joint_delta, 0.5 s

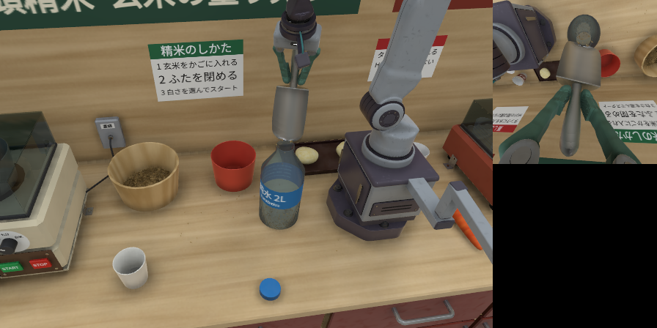R joints 0 -10 111 -15 85 114, 244 -55 418, -11 -25 -96, 93 -38 0, 15. Camera 453 634 800, -11 -73 -67, -99 14 1

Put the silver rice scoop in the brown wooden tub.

R829501534750412155487
